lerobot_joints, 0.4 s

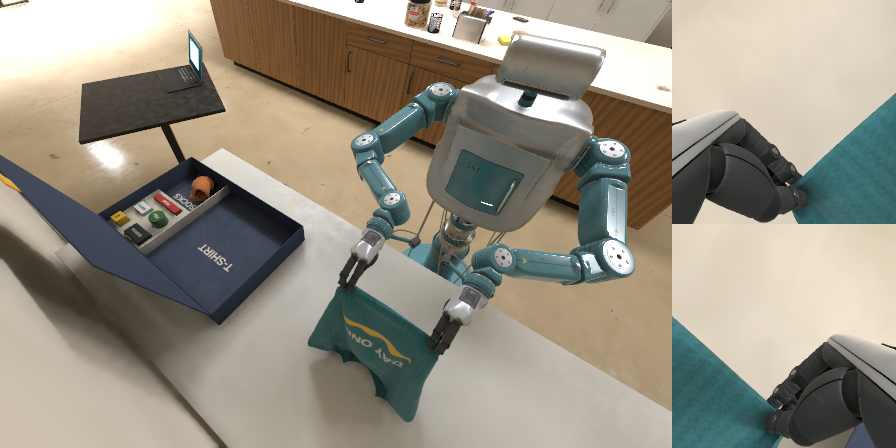R joints 79 22 -70 79 2 -57 70, 731 -107 335, 67 0 -74, 74 0 67, 0, tips 12 37 125, 21 50 125, 3 52 126. L joints 79 22 -71 79 2 -57 71, 731 111 336, 67 0 -74, -74 0 -67, 0, tips 15 -35 125, 22 -48 125, 3 -49 127. Torso joints 346. Base. Camera 1019 65 980, -50 -37 -78, -61 79 1
{"right_j1.pos": 78.9, "right_j2.pos": 21.7, "right_j3.pos": -70.0, "right_j4.pos": 79.1, "right_j5.pos": 2.2, "right_j6.pos": -56.7, "right_j7.pos": 70.2, "right_grip.pos": 0, "right_thumb_x.pos": 12.3, "right_thumb_y.pos": 36.8, "right_thumb_z.pos": 124.5, "right_index_x.pos": 21.0, "right_index_y.pos": 50.0, "right_index_z.pos": 125.4, "right_middle_x.pos": 3.5, "right_middle_y.pos": 52.1, "right_middle_z.pos": 126.0, "left_j1.pos": 79.3, "left_j2.pos": 22.3, "left_j3.pos": -70.7, "left_j4.pos": 79.4, "left_j5.pos": 2.4, "left_j6.pos": -56.7, "left_j7.pos": 70.8, "left_grip.pos": 0, "left_thumb_x.pos": 15.4, "left_thumb_y.pos": -34.8, "left_thumb_z.pos": 125.2, "left_index_x.pos": 22.1, "left_index_y.pos": -48.5, "left_index_z.pos": 125.1, "left_middle_x.pos": 3.5, "left_middle_y.pos": -49.3, "left_middle_z.pos": 126.7, "t1.pos": 345.7, "forward.pos": 0.0, "left.pos": 0.0, "turn_left.pos": 0.0}

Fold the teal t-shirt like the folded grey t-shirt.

{"right_j1.pos": 74.2, "right_j2.pos": 25.8, "right_j3.pos": -71.0, "right_j4.pos": 89.5, "right_j5.pos": 2.5, "right_j6.pos": -62.9, "right_j7.pos": 72.1, "right_grip.pos": 0, "right_thumb_x.pos": 18.4, "right_thumb_y.pos": 66.8, "right_thumb_z.pos": 111.4, "right_index_x.pos": 19.0, "right_index_y.pos": 30.8, "right_index_z.pos": 115.7, "right_middle_x.pos": 4.8, "right_middle_y.pos": 41.3, "right_middle_z.pos": 120.2, "left_j1.pos": 75.1, "left_j2.pos": 26.1, "left_j3.pos": -72.3, "left_j4.pos": 89.5, "left_j5.pos": 2.9, "left_j6.pos": -63.2, "left_j7.pos": 72.6, "left_grip.pos": 0, "left_thumb_x.pos": 18.9, "left_thumb_y.pos": -67.4, "left_thumb_z.pos": 111.0, "left_index_x.pos": 18.6, "left_index_y.pos": -30.8, "left_index_z.pos": 116.5, "left_middle_x.pos": 5.4, "left_middle_y.pos": -36.8, "left_middle_z.pos": 119.3, "t1.pos": 346.6, "forward.pos": 0.0, "left.pos": -0.1, "turn_left.pos": 0.0}
